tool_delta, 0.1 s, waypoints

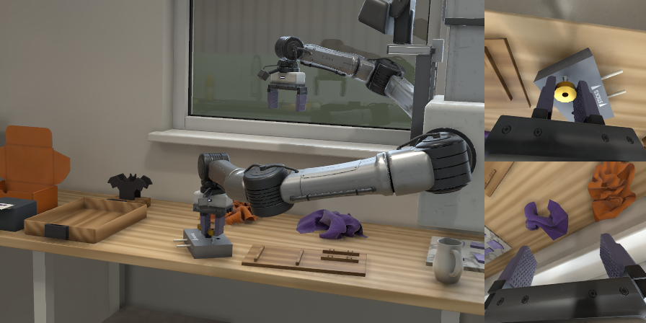R 141 189 2082, -1 100 0, -77 -1 64, 94. L -66 502 1786, 0 100 0, -92 0 39, 29. Base. Camera 577, 1 17 98, 100 -3 0

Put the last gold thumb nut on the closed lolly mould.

R500500500 L500500510500500500471 B499500500
